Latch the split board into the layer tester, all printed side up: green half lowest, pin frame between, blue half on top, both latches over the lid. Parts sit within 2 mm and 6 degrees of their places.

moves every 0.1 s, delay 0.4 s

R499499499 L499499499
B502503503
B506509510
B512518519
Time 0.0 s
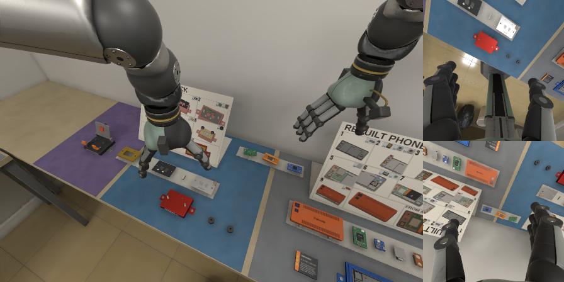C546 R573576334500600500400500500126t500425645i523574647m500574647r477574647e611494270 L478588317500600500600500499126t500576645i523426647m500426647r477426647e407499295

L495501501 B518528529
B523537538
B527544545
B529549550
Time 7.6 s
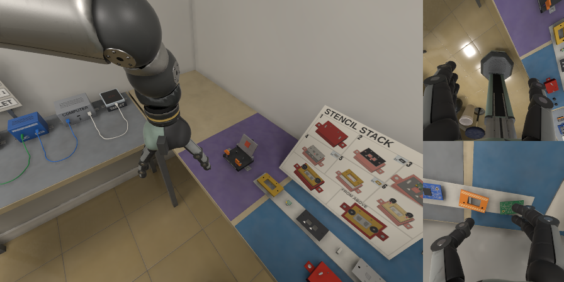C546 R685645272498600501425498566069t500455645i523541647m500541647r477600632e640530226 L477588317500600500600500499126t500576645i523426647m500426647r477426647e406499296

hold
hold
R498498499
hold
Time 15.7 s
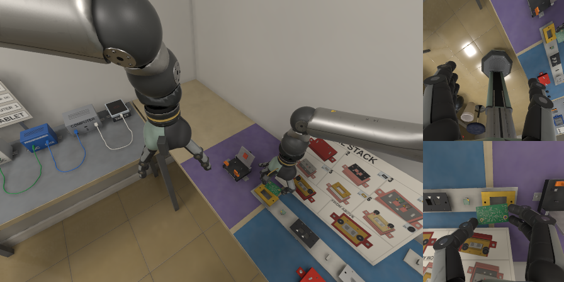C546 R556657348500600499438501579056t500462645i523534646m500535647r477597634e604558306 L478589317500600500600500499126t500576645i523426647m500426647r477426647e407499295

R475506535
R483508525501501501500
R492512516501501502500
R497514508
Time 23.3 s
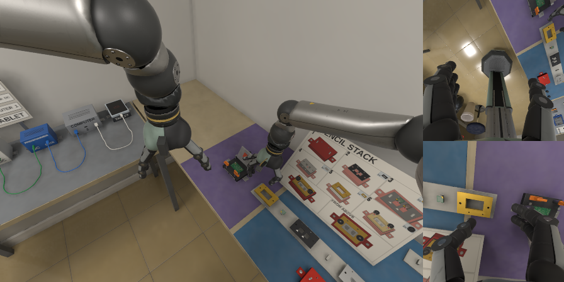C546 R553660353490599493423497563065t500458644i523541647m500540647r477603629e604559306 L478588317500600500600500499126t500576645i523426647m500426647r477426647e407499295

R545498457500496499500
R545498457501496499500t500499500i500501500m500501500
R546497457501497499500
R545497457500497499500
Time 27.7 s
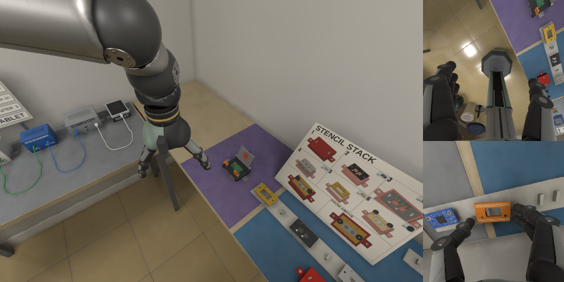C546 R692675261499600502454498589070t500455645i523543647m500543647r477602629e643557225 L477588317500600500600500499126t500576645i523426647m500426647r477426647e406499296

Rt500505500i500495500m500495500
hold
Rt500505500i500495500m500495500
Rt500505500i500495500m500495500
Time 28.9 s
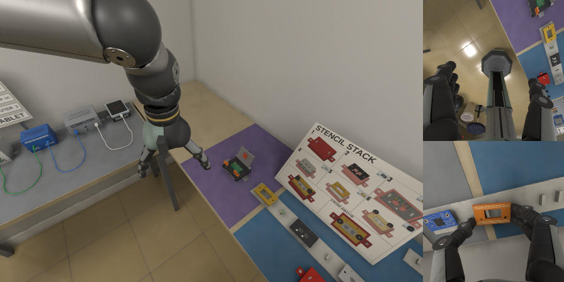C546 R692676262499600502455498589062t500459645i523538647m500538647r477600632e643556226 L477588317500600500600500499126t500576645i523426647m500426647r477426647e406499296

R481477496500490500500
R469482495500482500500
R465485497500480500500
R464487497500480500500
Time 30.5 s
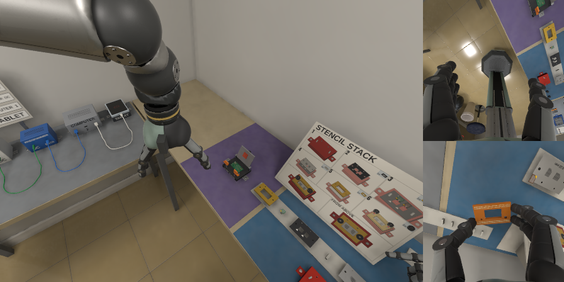C546 R648658269499600501411498545062t500459645i523539647m500539647r477598633e639548205 L477588318500600500600500499126t500576645i523426647m500426647r477426647e407499296

R470498523
R470498524
R470499524500501500500
R471499523
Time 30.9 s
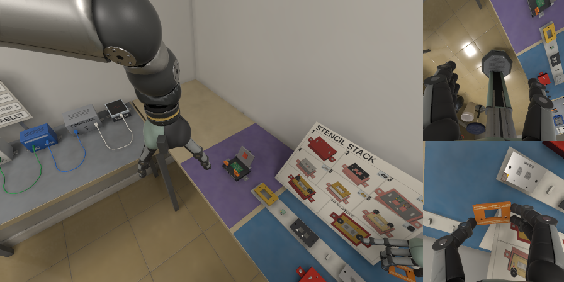C546 R634657279498600501410497544062t500459645i523539647m500539647r477598633e641549212 L477588317500600500600500499126t500576645i523426647m500426647r477426647e407499296

R471499524500501500500
R471499524500501500500
R471499524501502500500
R471499524
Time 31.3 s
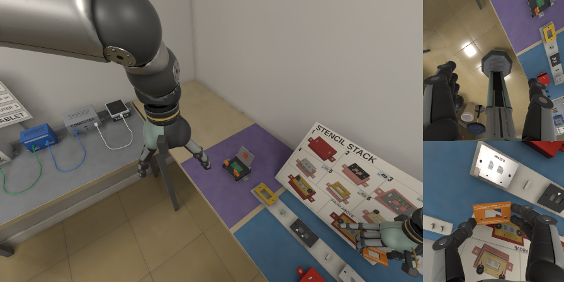C546 R622657290498600501411497545062t500459645i523539647m500539647r477598633e643552224 L477588317500600500600500499126t500576645i523426647m500426647r477426647e407499296

R471499524500501500500
R471499525500502500500e493503541
R471499526e490500542
R472499526501502500500e488501540
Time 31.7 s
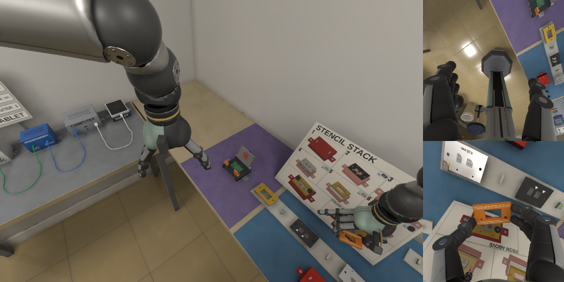C546 R608657302498600502412497547062t500459645i523539647m500539647r477598633e643555243 L477588317500600500600500499126t500576645i523426647m500426647r477426647e407499295

R471500524500502500500
R472499524500502500500
R472499525500502500500
R472500525501502500500
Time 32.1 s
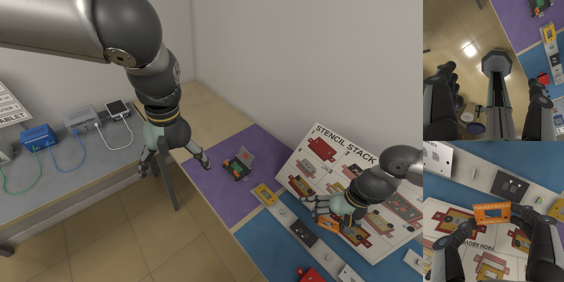C546 R596658314498600502413497549062t500459645i523539647m500539647r477598633e639557260 L477588317500600500600500499126t500576645i523426647m500426647r477426647e407499295

R472500525501502500500
R472500525500502500500
R472500524500502500500e477502532
R472500524501503500500e476501530
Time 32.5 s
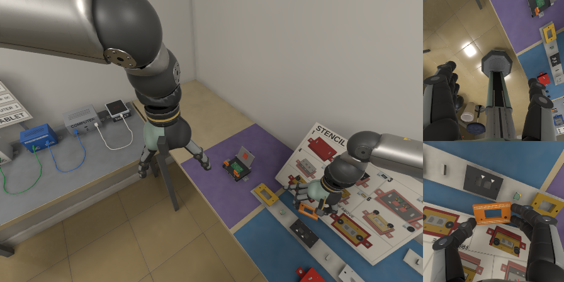C546 R584658325498600502414497552062t500459645i523539647m500539647r477598633e633558275 L478588317500600500600500499126t500576645i523426647m500426647r477426647e407499295

R472500525501503500500e474501530
R472500526500503500500
R473500525500503500500
R472501526501503500500
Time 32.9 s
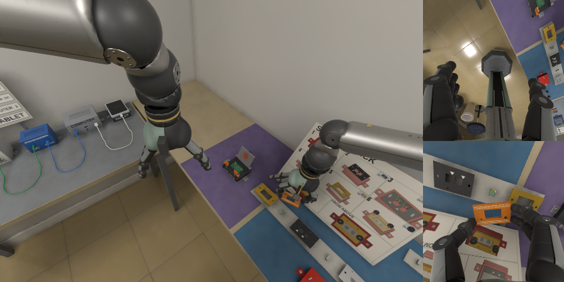C546 R572658336498600502417497555062t500459645i523539647m500539647r477598633e623560289 L478588317500600500600500499126t500576645i523426647m500426647r477426647e407499295

R473502525501504500500
R473502525501504500500
R474502526501505500500
R474503526500506500500
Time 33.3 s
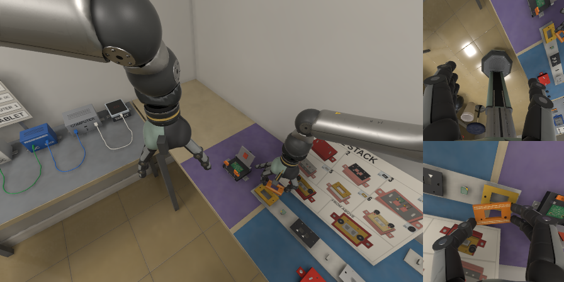C546 R561658347498600502419497558062t500459645i523539647m500539647r477598633e614560298 L478588317500600500600500499126t500576645i523426647m500426647r477426647e407498295

R475504526500506500500
R475506526501507500500
R476507526501509500500
R477508527501510500500
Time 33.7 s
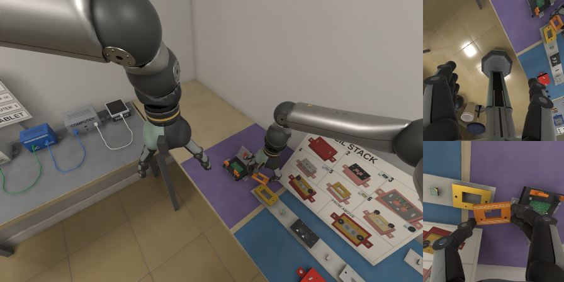C546 R548660360498600502424497565062t500459645i523539647m500539647r477598633e597563309 L478588317500600500600500499126t500576645i523426647m500426647r477426647e407498295

R478509527501510500500
R479511524501510500500
R486512516501507500500
R495513507501504500500
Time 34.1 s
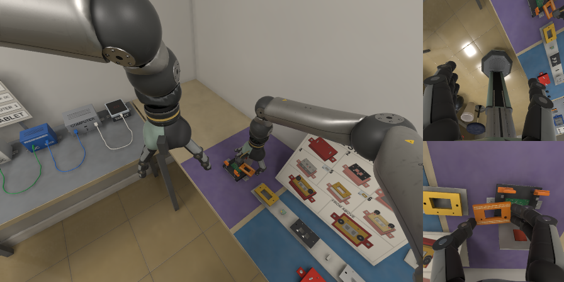C546 R539663371498600502432497573062t500459645i523539647m500539647r477598633e585565314 L478588317500600500600500499126t500576645i523426647m500426647r477426647e407498295

R500509501
hold
hold
hold
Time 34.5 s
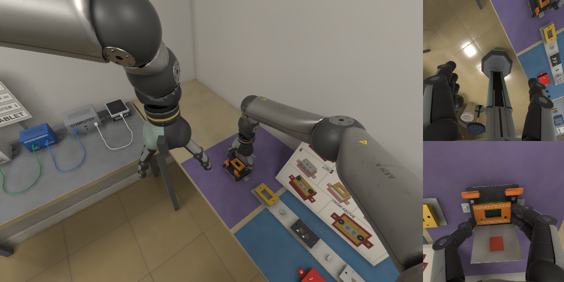C546 R532669380499600503441497581062t500459645i523539647m500539647r477598633e567569317 L478588317500600500600500499126t500576645i523426647m500426647r477426647e408498294

hold
hold
hold
R501499497
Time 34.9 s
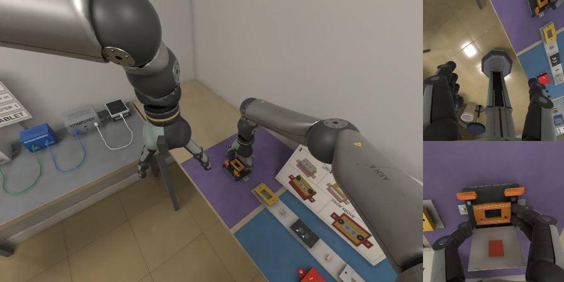C546 R532670381498600503442496581062t500459645i523539647m500539647r477598633e564571317 L478588317500600500600500499126t500576645i523426647m500426647r477426647e407498295

hold
hold
hold
hold
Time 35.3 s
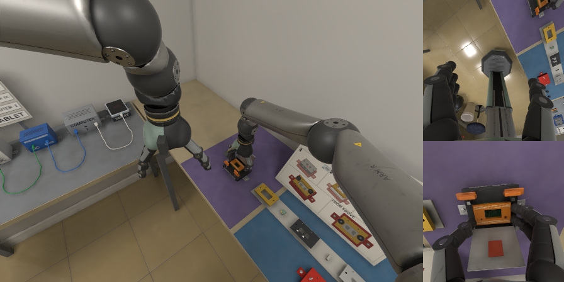C546 R532670381498600503442496581062t500459645i523539647m500539647r477598633e565571317 L478588317500600500600500499126t500576645i523426647m500426647r477426647e407498295

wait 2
R501500498499500500500
R501501499
R501501499
R500501499
R500501498
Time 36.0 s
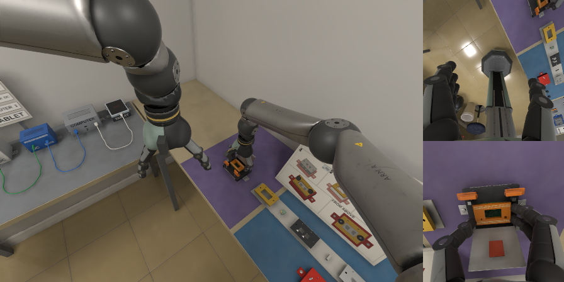C546 R532671381498600503442497581062t500459645i523539647m500539647r477598633e564571317 L478588317500600500600500499126t500576645i523426647m500426647r477426647e407498295

R500501498
R501502498
R501503498
hold
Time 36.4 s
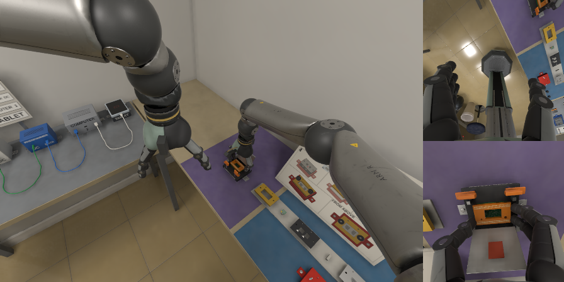C546 R532671381498600502442497581062t500459645i523539647m500539647r477598633e563571317 L478588317500600500600500499126t500576645i523426647m500426647r477426647e407498295

hold
hold
Rt500501500
Rt500499500i500500501m500499500
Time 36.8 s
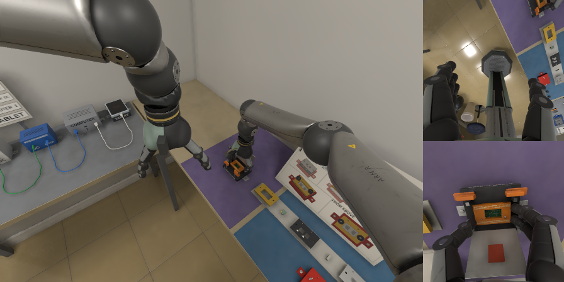C546 R532673381498600502442497581062t500459645i523539647m500539647r477598633e562572317 L478588317500600500600500499126t500576645i523426647m500426647r477426647e407498295

Ri500501500m500501500
Rt500499500i500501500
Rt500499500i500502500m500502500
Rt500498500i500502500m500502500
Rt500497500i500503500m500503500
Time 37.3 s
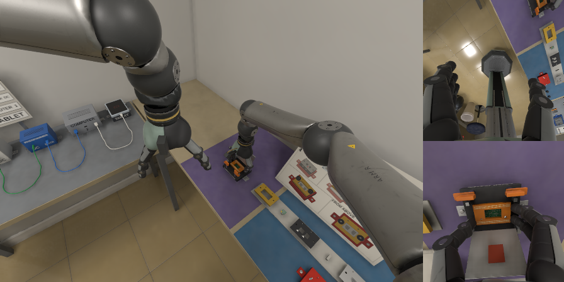C546 R532673381498600502442497581063t500458645i523539647m500539647r477598633e562572317 L478588317500600500600500499126t500576645i523426647m500426647r477426647e407498295

Rm500503500r500502498
Rr500503497
Rr500504496
Rr500504496
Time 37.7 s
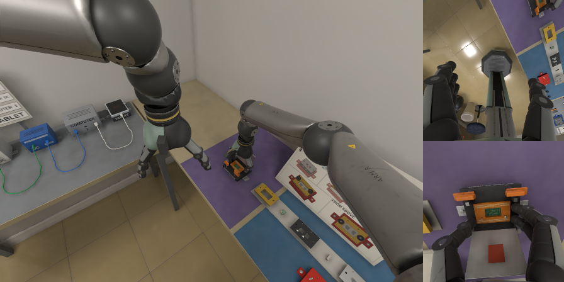C546 R532673381498600502442497581066t500457645i523541647m500540647r477598633e562572317 L478588317500600500600500499126t500576645i523426647m500426647r477426647e407498295

Rr500506494
Rr500507494
hold
Rr500504496
R502494495r500501499
R504484491500498500500
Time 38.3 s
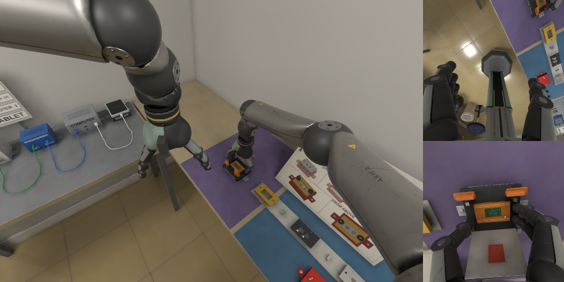C546 R532673381498600502442497581070t500456645i523542647m500543647r477599632e562572317 L478588317500600500600500499126t500576645i523426647m500426647r477426647e407498295

R512478481500494500500
R521477468500490500500
R530480458499488500500
R535483454499488500500
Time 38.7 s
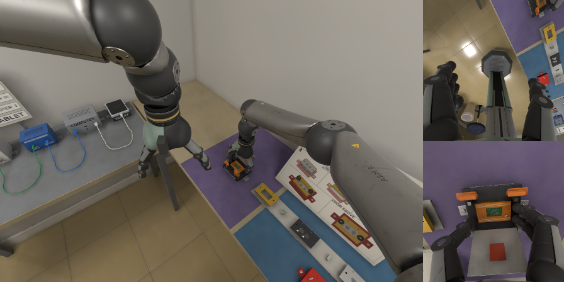C546 R533670379499600502441497581070t500456645i523542647m500543647r477603629e567570317 L478588317500600500600500499126t500576645i523426647m500426647r477426647e408498295

R537487454500489500500e555486477
R539491455499491500500e549482475
R540494455499494500500t500501500m500499500e545487472
R542495456499495500500e544493467
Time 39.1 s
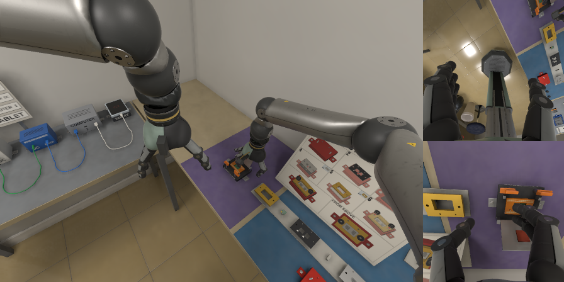C546 R543662366499600502430497571070t500456645i523542647m500543647r477603629e586566313 L478588317500600500600500499126t500576645i523426647m500426647r477426647e407498295

R543496456499495500500e543493463
R543497457499496500500
R543497458499497500500
R544497459499498500500
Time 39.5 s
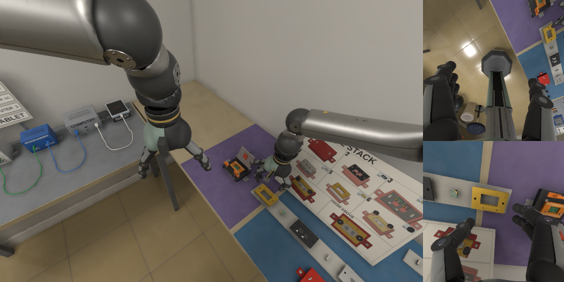C546 R560660346499600503422497562070t500456645i523542647m500543647r477603629e610561302 L478589317500600500600500499126t500576645i523426647m500426647r477426647e407499295

R544499458500498500500
R543499459500498500500
R544499459499498500500i500499500
R543499459499498500500
